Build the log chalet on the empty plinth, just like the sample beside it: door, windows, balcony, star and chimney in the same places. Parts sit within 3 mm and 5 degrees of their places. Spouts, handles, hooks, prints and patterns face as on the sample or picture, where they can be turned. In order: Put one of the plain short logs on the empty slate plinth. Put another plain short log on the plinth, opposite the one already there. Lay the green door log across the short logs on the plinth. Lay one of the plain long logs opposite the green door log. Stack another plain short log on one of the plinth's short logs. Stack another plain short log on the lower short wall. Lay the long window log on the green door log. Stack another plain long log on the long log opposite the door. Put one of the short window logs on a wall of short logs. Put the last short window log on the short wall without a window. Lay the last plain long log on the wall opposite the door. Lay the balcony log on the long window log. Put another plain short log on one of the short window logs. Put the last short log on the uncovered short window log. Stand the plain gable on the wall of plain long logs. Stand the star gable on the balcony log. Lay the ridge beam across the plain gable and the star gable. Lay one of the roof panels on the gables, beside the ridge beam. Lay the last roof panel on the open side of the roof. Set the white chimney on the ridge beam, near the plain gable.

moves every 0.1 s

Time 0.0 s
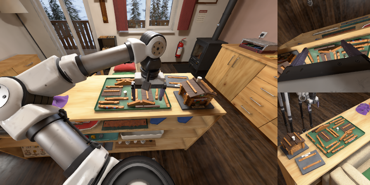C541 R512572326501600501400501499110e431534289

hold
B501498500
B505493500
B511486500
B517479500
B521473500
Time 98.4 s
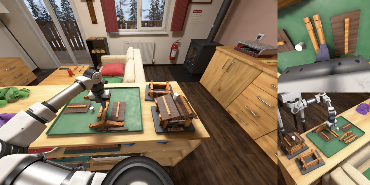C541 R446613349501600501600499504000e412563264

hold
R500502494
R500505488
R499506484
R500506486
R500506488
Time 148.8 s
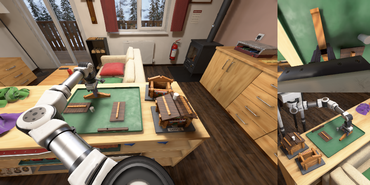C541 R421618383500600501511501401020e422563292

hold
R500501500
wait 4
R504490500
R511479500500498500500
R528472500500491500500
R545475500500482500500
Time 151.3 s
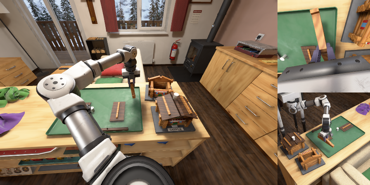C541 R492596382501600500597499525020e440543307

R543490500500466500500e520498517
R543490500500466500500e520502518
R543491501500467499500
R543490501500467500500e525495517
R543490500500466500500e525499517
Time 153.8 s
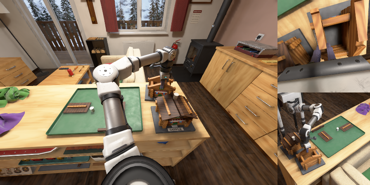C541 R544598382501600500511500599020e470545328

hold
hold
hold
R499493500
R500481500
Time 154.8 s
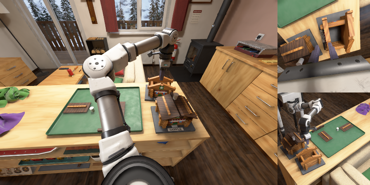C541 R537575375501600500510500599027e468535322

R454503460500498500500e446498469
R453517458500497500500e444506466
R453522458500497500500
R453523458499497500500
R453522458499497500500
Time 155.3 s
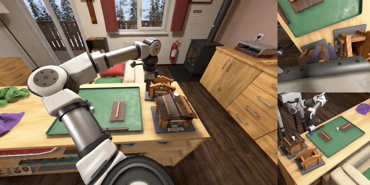C541 R513583355500600501506499600027e442536305

R453523458499497500500
R453523458499497500500e458517451
R453523458499497500500e461520448
R454522458e464521444
R454522458500498500500e469521440
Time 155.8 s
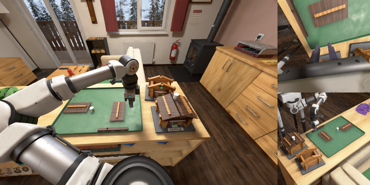C541 R489594335500600501501499600027e421544279

R454522458500497500500
R455523459500497500500
R456524461499497500500
R463524467499498500500
R473523475
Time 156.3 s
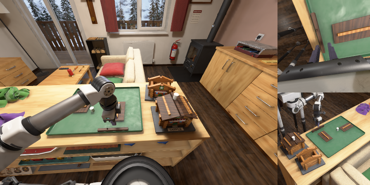C541 R468606317501600501496499600027e412555248

R484517486
R493509494
hold
hold
hold
R500507500e498507499
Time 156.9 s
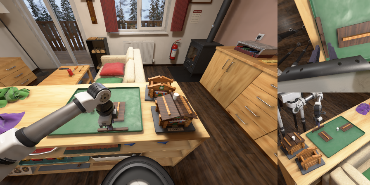C541 R465610314500600500496500600027e411559241

R500515500
R500519499
R500518499
R500516499
R500514500500500500481
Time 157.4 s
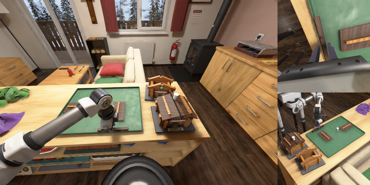C541 R465617314500600500496500600027e411563241

R501509500
R500505500
R500501500
hold
hold
hold
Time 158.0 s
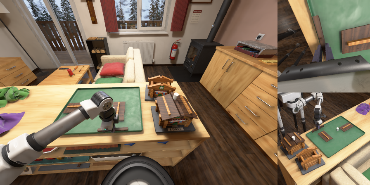C541 R465620314500600500496500600013e411564241

hold
R500488500
R501475502
R508463510500501501500
R518459520500505501500
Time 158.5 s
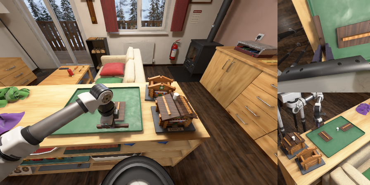C541 R466612315500600501497499600013e411559243

R529462530500513500500
R536470537500521499500e508486562
R540477541500526500500e513490569
R541481543500528500500
R541482543500529500500
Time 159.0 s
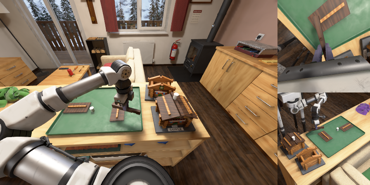C541 R486596335500600500536500593013e417551273

R541482543500530499500
R542482543501530500500
R542482543501529500500
R541482543501529500500
R541482543500529500500
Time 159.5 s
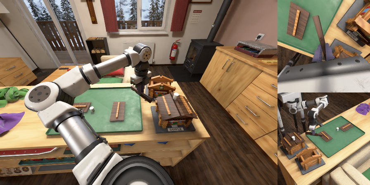C541 R507586356500600500577500563013e433547302

R541482544500529500500
R542481543500529499500
R541481543501529499500
R541482543501529500500
R541484544501529500500
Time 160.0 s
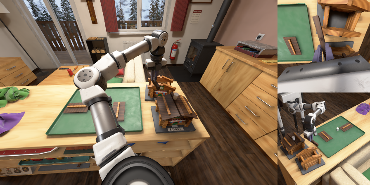C541 R529577377501600499598500518013e458545321

R541488544501528500500
R539501542501522500500
R534515537501515500500
R522526525501508500500
R510527512
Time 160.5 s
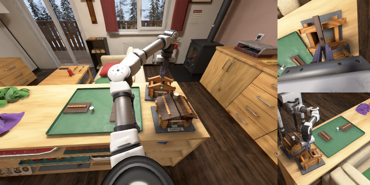C541 R545581393500600499599499488013e483547332

R501518504
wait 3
R500500500
hold
R500502499
R499506499500500499500
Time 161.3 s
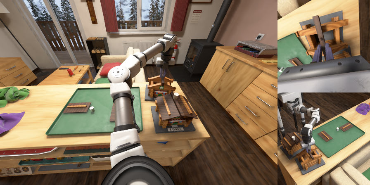C541 R545585394501600500599499489013e482549332

R499509499
R499510500
R500509500
R500507500
R500504500
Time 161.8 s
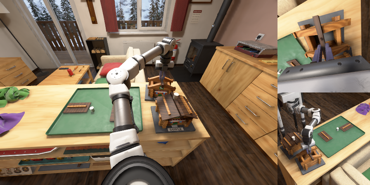C541 R545589394502600500599498489013e480552333

R500502500
hold
hold
R500501500500500500515
hold
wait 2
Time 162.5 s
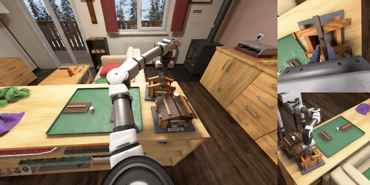C541 R545590394502600500599498489028e480552333

hold
hold
R501494500
R501482500
R495470497
R483463491500499500500e490485493
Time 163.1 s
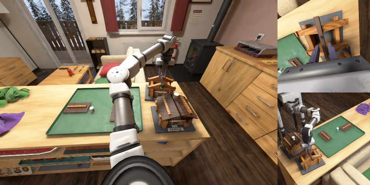C541 R545585393502600500599498488028e481549332

R469472483500499500497e471490489
R458491475500498500500
R451510471500497500500e442500477
R449520470499497500500e442498471
R449524470499497500500
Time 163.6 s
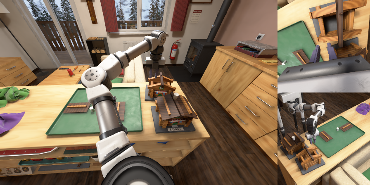C541 R525580382502600501600499492025e459546323

R450524471499497500500
R450524471499497500500
R450523471499497500500
R450523470499497501500
R451523471500497500500
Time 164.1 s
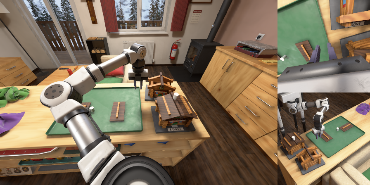C541 R499592368501600501600499497025e435551305

R451523471500497500500
R451523471499497500500
R452524472499497501500
R453526473500497500500e475520456
R460525476500498500500e480521461
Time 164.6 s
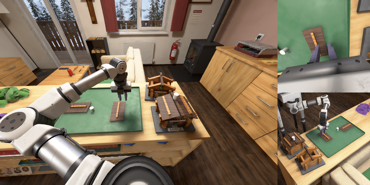C541 R475604354501600501600499503025e418560283

R472522483
R485516490
R494508496
hold
hold
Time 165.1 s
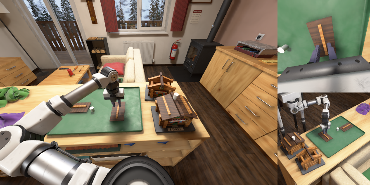C541 R467611349501600501600499503025e415565275

R500507500500499500500
R500515500
R500520499
R500518500
R500516500
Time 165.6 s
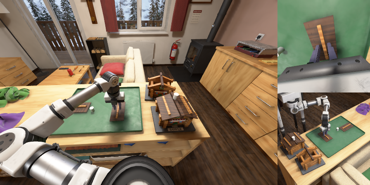C541 R466618349500600501600500504025e414568275

R500513500500500500481
R500509500
R500504500
R500502500
hold
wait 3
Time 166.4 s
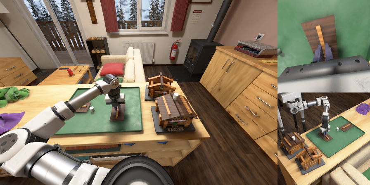C541 R466621349500600501600500504011e414570275

R500488500
R501474501
R504456504
R510447509500500501500
R522449518499501503500e518456528
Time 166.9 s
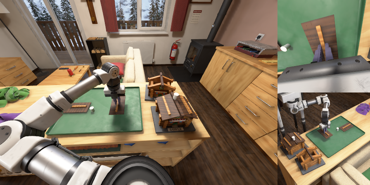C541 R469603351500600501600500504011e416561277

R533457527499501504500e527453539
R541468535500502506500
R545475537500502506500
R548479537500503507500
R549480536500503507500
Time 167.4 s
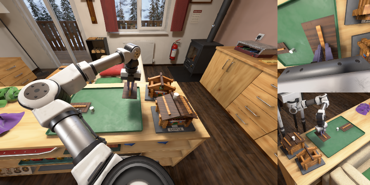C541 R489590366491600500600509501011e433544300

R550481534501503507500
R551480532501503507500
R553480529501503507500
R555480527501503507500
R556480523501503507500
